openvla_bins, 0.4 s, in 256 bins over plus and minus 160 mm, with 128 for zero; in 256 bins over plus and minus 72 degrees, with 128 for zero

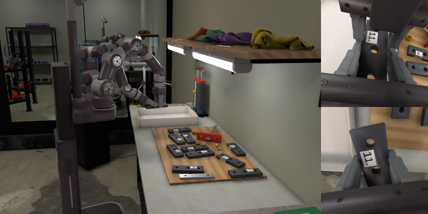R -12 -16 1876, -2 97 26, 39 25 -89, 50. L -43 -21 1860, 79 40 46, 39 25 -88, 50. Base. Camera 662, 0 -97 -26

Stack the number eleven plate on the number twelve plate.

128 130 129 128 128 128 187 128 128 128 128 128 128 107 128 128 128
